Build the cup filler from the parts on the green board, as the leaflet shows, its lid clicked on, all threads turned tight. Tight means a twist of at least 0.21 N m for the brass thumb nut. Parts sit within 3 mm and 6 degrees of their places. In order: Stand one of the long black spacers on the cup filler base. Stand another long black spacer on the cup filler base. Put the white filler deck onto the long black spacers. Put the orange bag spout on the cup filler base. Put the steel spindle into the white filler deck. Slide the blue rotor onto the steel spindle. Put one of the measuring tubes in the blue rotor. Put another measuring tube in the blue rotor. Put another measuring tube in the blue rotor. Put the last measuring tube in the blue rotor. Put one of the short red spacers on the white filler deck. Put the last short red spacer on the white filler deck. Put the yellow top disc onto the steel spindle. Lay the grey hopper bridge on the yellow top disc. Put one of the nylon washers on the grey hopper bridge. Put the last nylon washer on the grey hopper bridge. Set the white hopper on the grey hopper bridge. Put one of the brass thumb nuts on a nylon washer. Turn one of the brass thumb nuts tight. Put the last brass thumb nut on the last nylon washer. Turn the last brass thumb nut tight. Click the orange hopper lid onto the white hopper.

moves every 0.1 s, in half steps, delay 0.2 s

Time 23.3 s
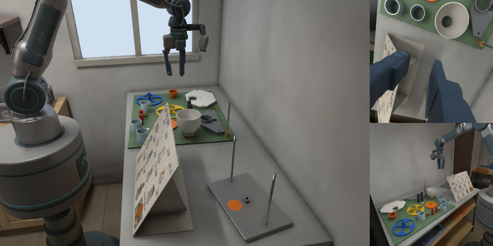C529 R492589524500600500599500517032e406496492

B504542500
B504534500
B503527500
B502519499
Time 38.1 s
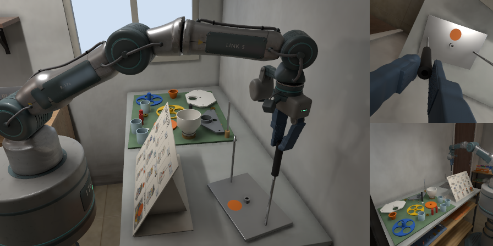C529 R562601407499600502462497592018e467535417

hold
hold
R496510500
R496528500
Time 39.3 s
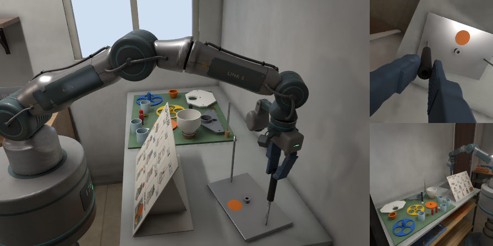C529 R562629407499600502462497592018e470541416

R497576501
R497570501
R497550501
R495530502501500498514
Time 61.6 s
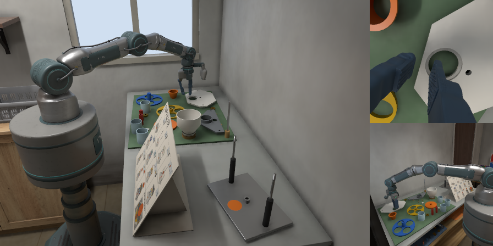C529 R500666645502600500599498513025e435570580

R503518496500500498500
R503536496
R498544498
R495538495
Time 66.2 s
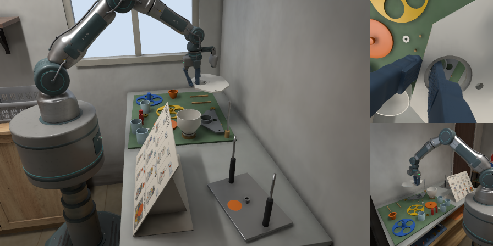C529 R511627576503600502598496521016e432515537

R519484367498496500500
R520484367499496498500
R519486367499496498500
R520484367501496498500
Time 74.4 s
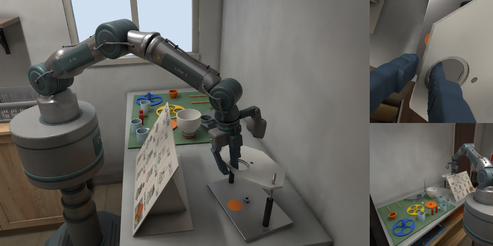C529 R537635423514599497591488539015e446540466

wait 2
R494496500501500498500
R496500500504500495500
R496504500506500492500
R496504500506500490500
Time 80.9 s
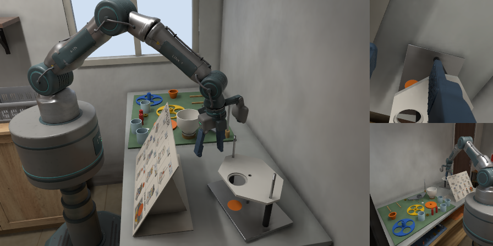C529 R527640466511599505592488538072e442522487

R467494631
R467496632501498498500
R470496630
R469494630503500499500
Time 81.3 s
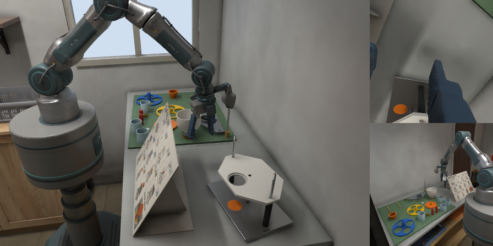C529 R520640493512599505592487538072e438515501

R468494632
R467496631503500499500
R468496630
R468496630
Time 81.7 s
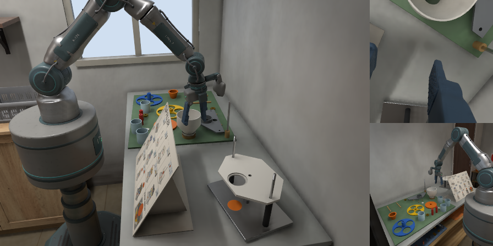C529 R514639521513599505592486538072e434511514

R468496630503500499500
R468496630
R468494630
R468496630501498498500
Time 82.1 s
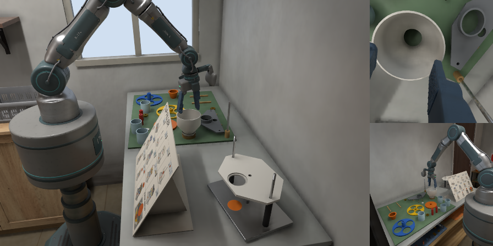C529 R508639548514599506592485537072e430510527

R468496630
R470496628503500497500
R470494628
R468496628
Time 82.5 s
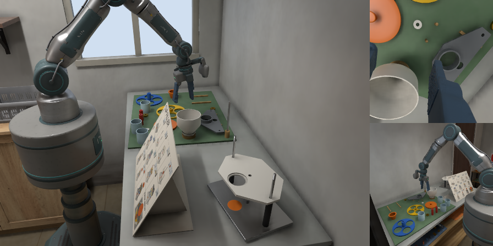C529 R501639576515599505591484538072e427512541

R469496628
R469494628503500499500
R469494628503498497500
R467496627
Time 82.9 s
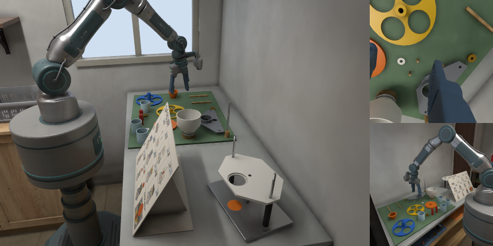C529 R495638604516599506591483537072e424517555

R469498626
R470504626503500499500
R470512626503500497500
R469530619
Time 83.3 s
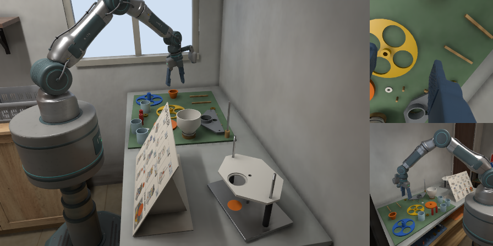C529 R489638631517598507591482538072e421527569

R471552611
R479570587
R487578551
R494562519
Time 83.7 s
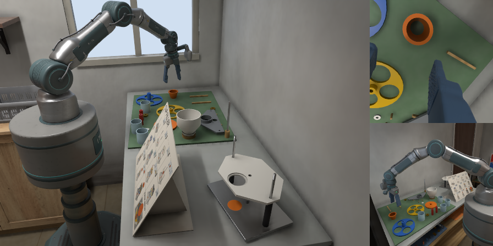C529 R483647656517598507591481538072e420545583

R497532501
R499508497
R500500496501500498500
hold
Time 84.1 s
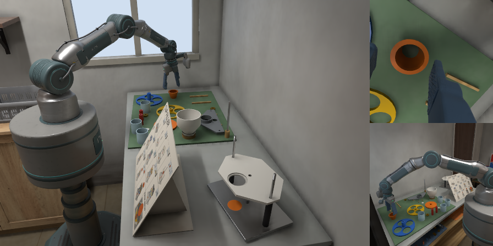C529 R482658661518598508591481538072e420552586

hold
R499496497
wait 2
R499496493
R499496491
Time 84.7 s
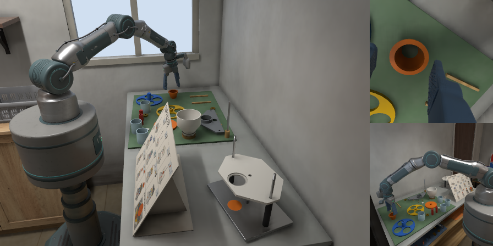C529 R482658661518598508590480538072e420552586

hold
R499496497
hold
hold
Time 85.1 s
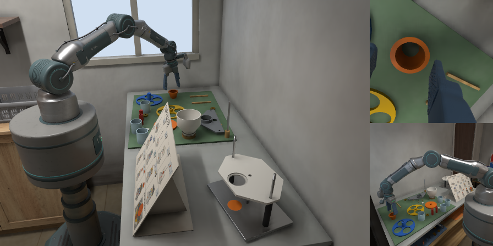C529 R482658660518598508590480538072e420551586

R502514501
R506532502501500498500
R502540501
R496532498
R493518495
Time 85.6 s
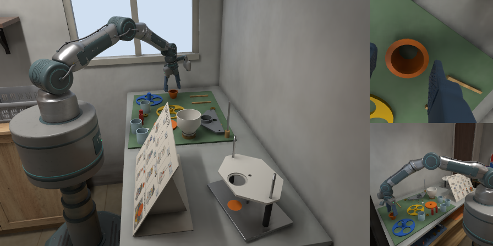C529 R483664661519598508590480538072e421556587

hold
R499496497
R499496497500500500484
hold
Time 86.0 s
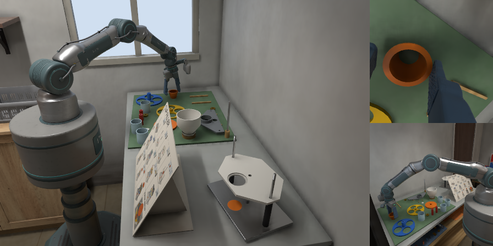C529 R482667661519598508590479538072e421557587

hold
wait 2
R498496499500500500494
hold
hold
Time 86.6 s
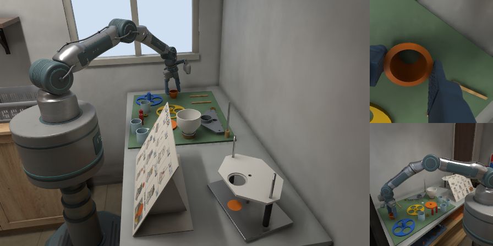C529 R482667661519598508590480538061e421557587

hold
R497472497
R499444491
R501412468
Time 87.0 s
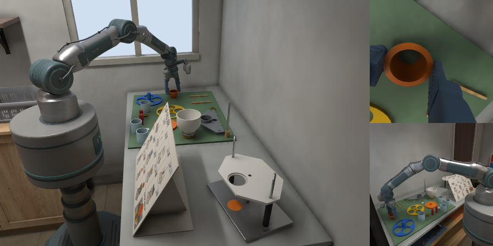C529 R482667661519598507590480538061e421556587

R502402438
R505414405
R509440380
R511462366
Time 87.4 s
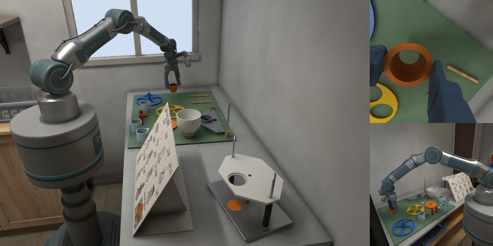C529 R483649653519598508590479538061e420537578

R515470363
R515476361
R517478362
R519480363
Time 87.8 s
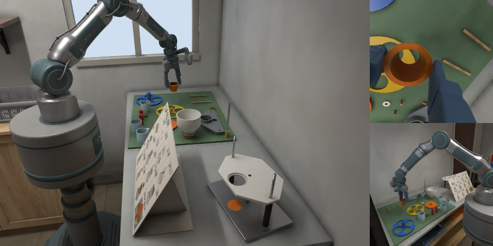C529 R486642625519598508590479538061e420519562

R519480363
R522480361
R525478363
R527478364
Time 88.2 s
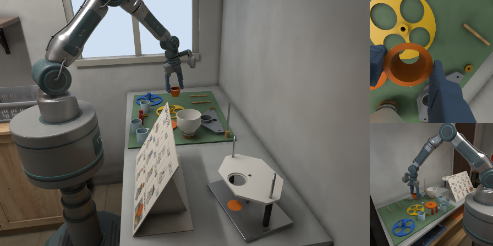C529 R490638596519598508590479538061e421509547

R526480366
R529480365
R531480365
R533478366
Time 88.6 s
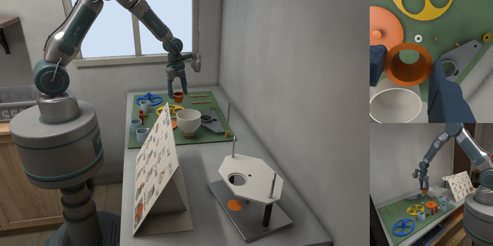C529 R496634568519598509590479538061e421504532

R533478366
R535478367
R539480367
R540480369
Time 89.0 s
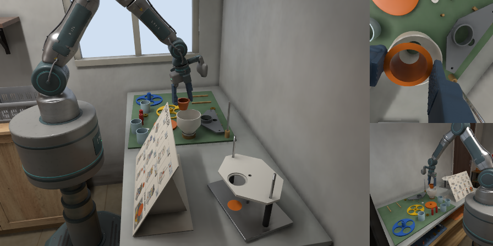C529 R503630540519598509590479538061e422502518

R542480370
R542480370
R542480370
R544480371
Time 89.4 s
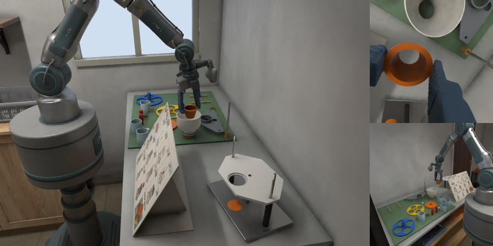C529 R512626513519598509590480538061e426504506

R545480373
R549478375
R550478376
R550480376
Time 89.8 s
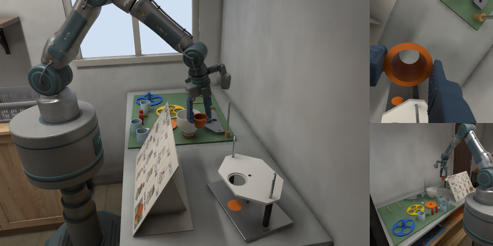C529 R522622485518598509590479538061e431509493

R550482376
R552486377
R554492377
R555510380
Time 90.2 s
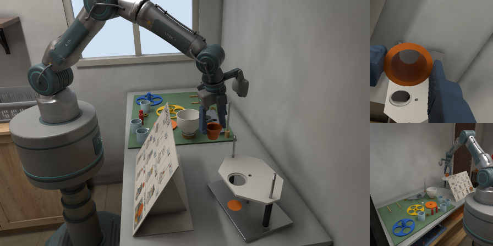C529 R533619459518598509590480538061e439521480

R555530386
R544566410
R530592439
R516590472
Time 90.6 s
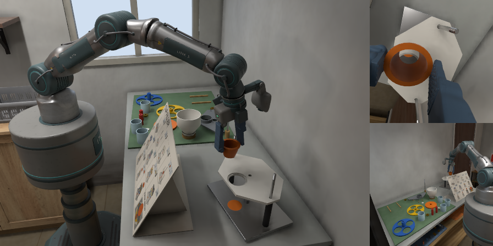C529 R545623434518598509590480538061e449546467

R503566493
R498534504
hold
hold
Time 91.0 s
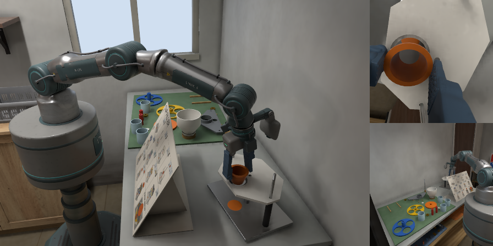C529 R548640427519598509590479538061e452557464

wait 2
R496496505
R495498507
R494498508
hold
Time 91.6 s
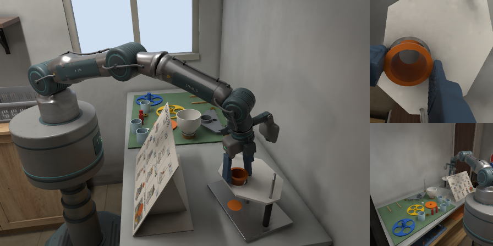C529 R549641428519598509590479538061e452556464

hold
hold
hold
R497498501
R498502499498502499500
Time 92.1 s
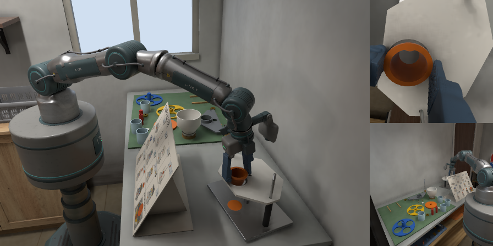C529 R548641429519598509590479538061e452556464

R497506501
R497506503
R497506503
R496506500
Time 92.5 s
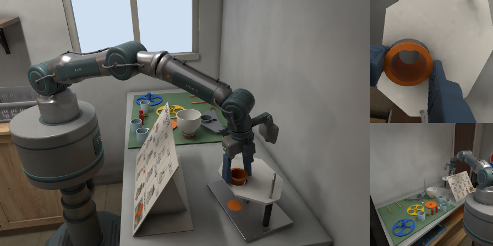C529 R549643428519598508591479537061e452556464

hold
hold
R497496503
R497498503500500500510
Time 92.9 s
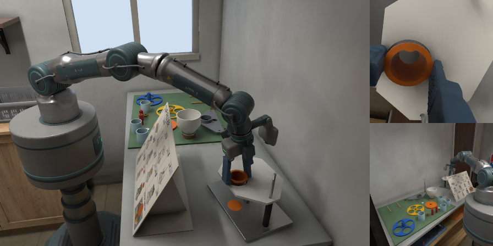C529 R548644428519598508591479537061e453557464

R497498503500500500508
hold
hold
hold
R498496504
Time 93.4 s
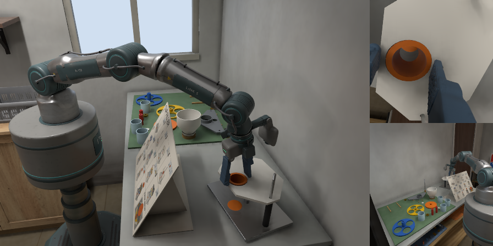C529 R548644428519598508591479537069e453557464

R500496504
hold
hold
hold
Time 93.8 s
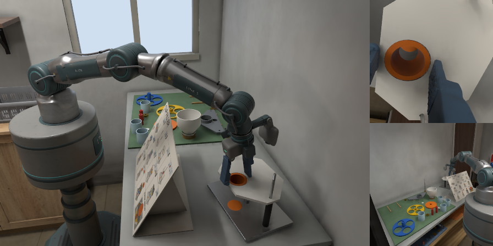C529 R549644428519598508591479537070e453558464

R497474503
R498446506500498500460
R496410524500490500460
R494394550499480502460
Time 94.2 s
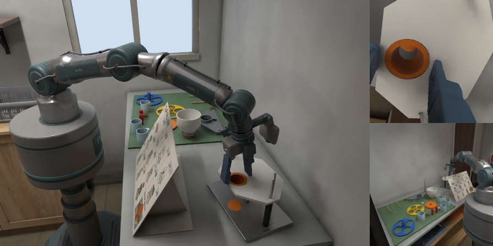C529 R549639429519598508590479537069e452556465

R494402587498466504462
R493430617496454507500
R494458636496448507500
R494474641495446506500
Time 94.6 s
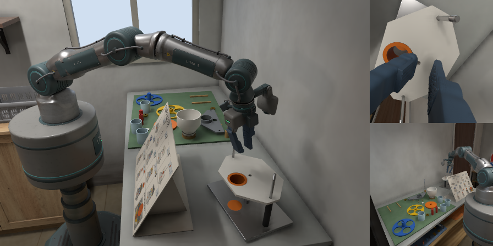C529 R549621445515598510580482557022e451543473

R493486641495444506500
R493490640494442505500
R494494642495442504500
R493494641495444503500
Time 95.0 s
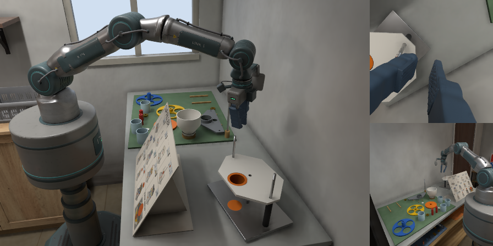C529 R548617474506599510551488585022e452536488

R494496641495444502500
R495496641494444502500
R496494640494444501500
R496494639494444501500
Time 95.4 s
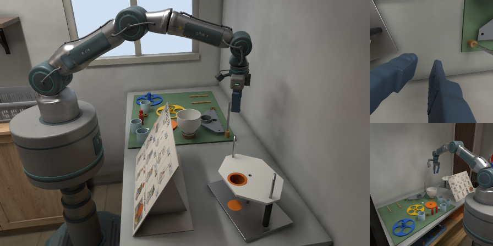C529 R548617504501600507512493599022e453534504

R495500638492444500500
R496508628494448499500
R495518595496462499500
R496524553499478498500
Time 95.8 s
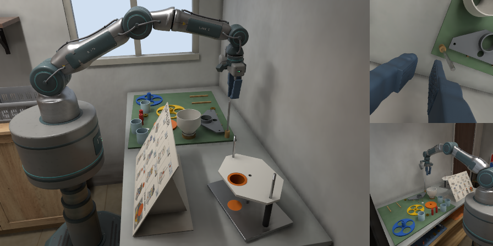C529 R547617533499600501471498596022e454538519

R497518520
hold
R496498498500500500500
hold
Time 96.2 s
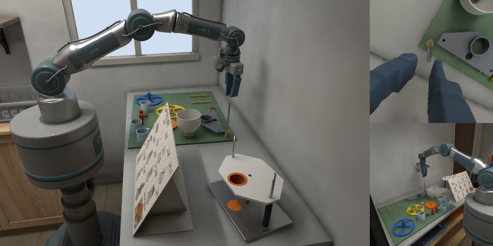C529 R547621540500600500462500592022e454539523

hold
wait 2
R497496497
R498498495
R498498495
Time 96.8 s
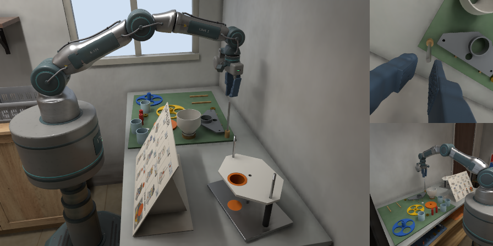C529 R547621540499600500462500592022e454540523

hold
hold
R493510501
R491528505
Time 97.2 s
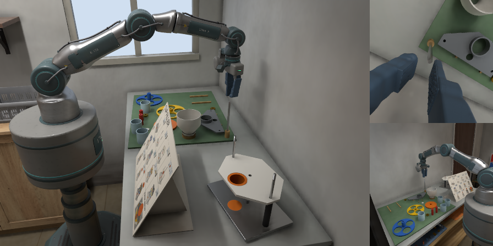C529 R547621539499600500462500592022e455540523

R491552505
R495566502
R496558498
R500536496
